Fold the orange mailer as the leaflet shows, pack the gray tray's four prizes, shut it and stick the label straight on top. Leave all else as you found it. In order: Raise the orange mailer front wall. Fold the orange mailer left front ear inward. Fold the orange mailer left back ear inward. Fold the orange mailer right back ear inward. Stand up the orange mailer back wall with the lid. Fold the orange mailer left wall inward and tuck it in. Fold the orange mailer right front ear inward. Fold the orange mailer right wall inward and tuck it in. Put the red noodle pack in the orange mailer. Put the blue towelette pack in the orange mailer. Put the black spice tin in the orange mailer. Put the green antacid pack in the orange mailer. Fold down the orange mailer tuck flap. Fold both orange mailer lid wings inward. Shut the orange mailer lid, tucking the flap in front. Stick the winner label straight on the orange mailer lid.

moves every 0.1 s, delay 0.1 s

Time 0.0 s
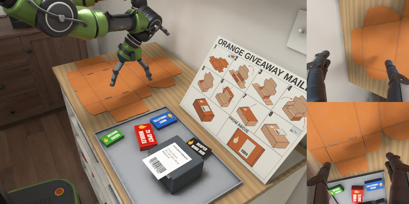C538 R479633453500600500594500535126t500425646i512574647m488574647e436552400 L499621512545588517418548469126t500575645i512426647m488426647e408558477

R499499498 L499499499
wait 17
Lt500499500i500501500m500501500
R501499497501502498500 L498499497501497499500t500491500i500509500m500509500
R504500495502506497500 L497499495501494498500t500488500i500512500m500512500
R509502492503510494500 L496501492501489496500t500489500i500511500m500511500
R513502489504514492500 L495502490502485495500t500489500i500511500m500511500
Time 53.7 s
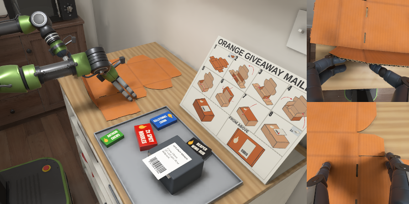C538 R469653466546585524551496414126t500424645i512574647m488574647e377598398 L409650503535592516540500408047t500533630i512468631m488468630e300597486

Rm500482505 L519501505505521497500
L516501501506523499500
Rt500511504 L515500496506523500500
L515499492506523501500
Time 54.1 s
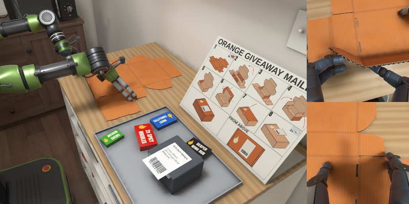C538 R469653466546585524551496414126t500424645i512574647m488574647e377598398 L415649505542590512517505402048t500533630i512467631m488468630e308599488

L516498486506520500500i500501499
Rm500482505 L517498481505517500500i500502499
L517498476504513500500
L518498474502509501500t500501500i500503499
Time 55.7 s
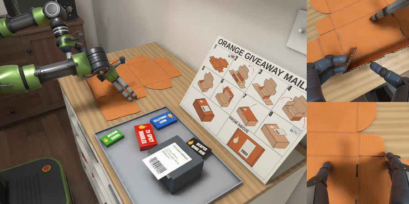C538 R469653466546585524551496414126t500425645i512574647m488575646e377598398 L421639496540591507497509400048t500534629i512468630m488469631e317599491

L532491543491483513500m500499500
Rm500480506 L542495548491484513500
Rt500512505 L547498550491485514500
L548500551491485513500
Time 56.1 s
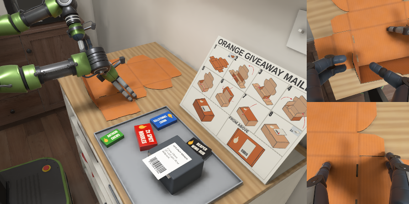C538 R469653466546585524551496414126t500425645i512574647m488575646e377598398 L429634509526596504517500401047t500533629i512468630m488469631e332598497

L547501550491486513500
L545503548491487512500
Rm500480506 L537508540493489510500
L528516530495491507500
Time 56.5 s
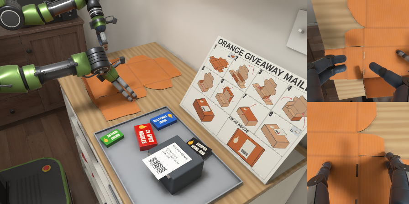C538 R469653466546586524551496414126t500424646i512574647m488574646e377598398 L445634526510599496534493406047t500533629i512468630m488469631e356589509

L517527517497495504500
L509534508
R499521499 L503537503500499501500
L502535501
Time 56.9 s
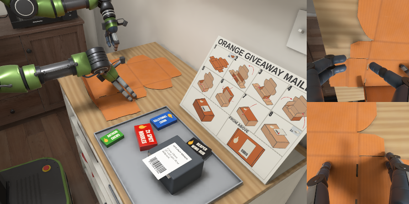C538 R469653466546586524551496414126t500425646i512574647m488574646e377598398 L452642534503600492542491410047t500533629i512468630m488469631e366581516

Rt500513504m500479506 L501529501
L501521500
L502512501
L502506501
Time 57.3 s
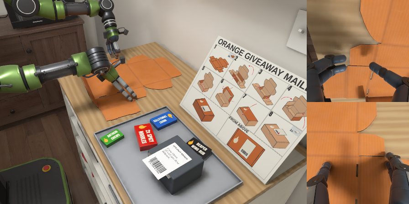C538 R469653466546586524551496414126t500425645i512574647m488575646e377598398 L452652534503600492542491410047t500533629i512468630m488469631e368580517

hold
hold
hold
Rm500478506
L501502500
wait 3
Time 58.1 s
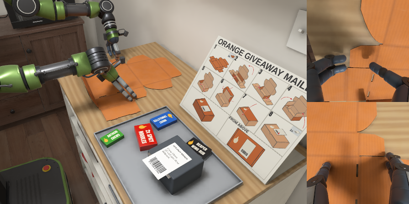C538 R469653466546586524551496414126t500425645i512574647m488575646e377598398 L452653534503600492542491410047t500533629i512468630m488469631e368580517

L501504500
L501507500
Rm500477506 L501511500
L502512500
Rt500513505 L502511500
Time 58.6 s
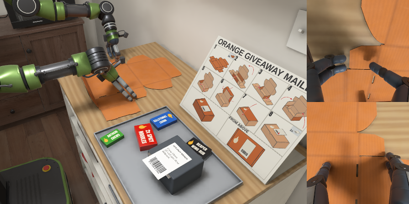C538 R469653466546586524551496414126t500425645i512574647m488575646e377598398 L451656534503600492542491410047t500533629i512468630m488469631e368580517

L502509500
L502507498
L503504496
Rm500477506 L504504494t500501501
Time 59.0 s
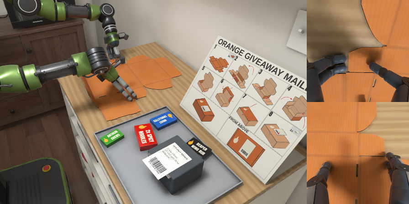C538 R469653466546586524551496414126t500425645i512574647m488574646e377598398 L452658533503600492542492410047t500533629i512468630m488468630e369579517

L504504494i500500501m500499501
L504503494
L503503495
L503504496
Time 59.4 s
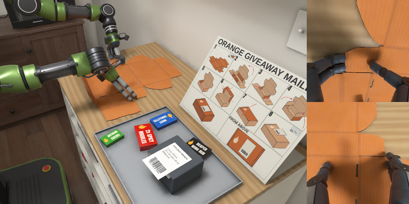C538 R469653466546586524552496414126t500425645i512574647m488574646e377598398 L453658532503600493542492410050t500534630i512467631m488467631e370579517

hold
Li500503500m500502500
Rm500476506 Lm500503500
Li500504500m500504500
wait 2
L502504497i500505500m500505500
L502504496
L503504495498501500500i500506500
L503504494497501499500m500506500
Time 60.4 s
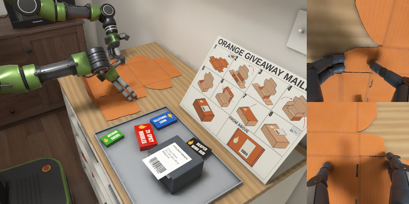C538 R469653466546586524552496415126t500425646i512574647m488574647e377598398 L453657531503600493542492410051t500534630i512466631m488466631e370579516

L503503495496500498500
Rt500513504 L503502495494500497500i500507500m500507500
L503501495492500497500i500508499m500508499
L503499495491501497500i500509499m500509499
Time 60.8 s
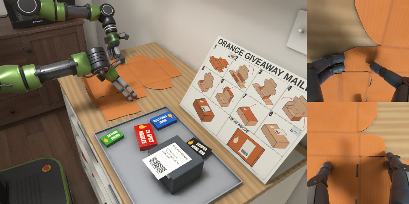C538 R469653467546586524552496415126t500425646i512574647m488574647e377598398 L453657531506599489542487410052t500534630i512465631m488465631e369579517

L503499495490501496500
Rm500476506 L503498495491501496500i500510498m500510498
L503497494492500497500i500511498m500511498
L503496494494500498500i500512497m500512497
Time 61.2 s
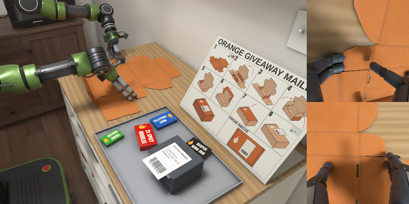C538 R469653467546586524552496415126t500426645i512574647m488574647e377598398 L453656531510597479541477412052t500534630i512464632m488464632e369578519

L504494493
Rt500512505 L504494492i500513496m500513496
Rt500511505 L504493491i500514496m500514496
L505492490
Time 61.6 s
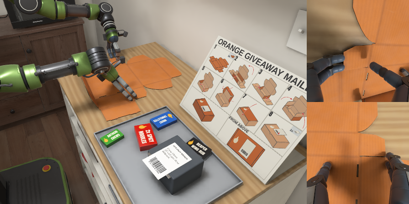C538 R469653467546586524552496415126t500426646i512574647m488574647e377598398 L453653531511596476541473413052t500534630i512465632m488464632e369578520

Rt500511504m500476506 L506490488i500514496m500515496
L507488485i500515496m500515496
L509486480500501500500i500515496m500515496
L512486475500501501500i500515496m500515496
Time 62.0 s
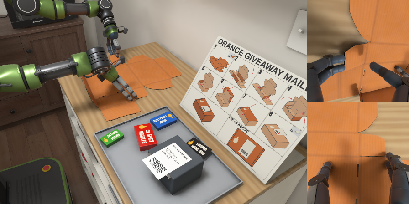C538 R469653467546585524552496415126t500426646i512574647m488574647e377598398 L454648530511597476541474413050t500534630i512466630m488466630e367579519

Rt500510503 L514490469502501502500
L516496465503501502500
Rt500510503 L517505464504500503500i500503502m500503502
R498522498 L517511466504500503500i500496506m500498504
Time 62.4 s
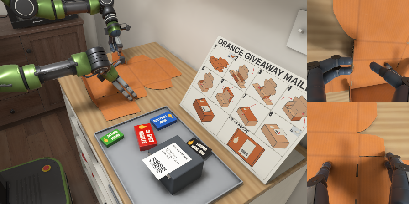C538 R469653466546585523552495415126t500424645i512574647m488572647e377598398 L459642519509598481541479411034t500534630i512483623m488483623e368581513

Rm500479505 L516516467503500502500i500491507m500493505
R498522498 L516517469502500501500i500489506m500490506
Rm500480505 L514518471i500491502m500489505
L513520475i500492501m500491503
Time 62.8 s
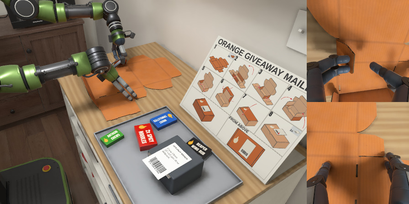C538 R469653466546585523552495415126t500424645i512574647m488572647e377598398 L463647509507598484541483411042t500534630i512473631m488475629e371580509

Rt500512505m500481506 L510521481m500494501
Rm500481505 L508521487
L505517492i500499500m500498500
Rt500512504m500482505 L504512495
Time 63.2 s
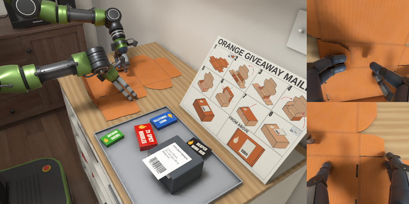C538 R469653466546585523552495415126t500425645i512574647m488572647e377598398 L466653503507599484541483411049t500534630i512468631m488467631e375577507

L503508498m500499500
Rt500512504m500482505 Li500501500
Rm500482505 Li500501501m500501501
Rm500482505
hold
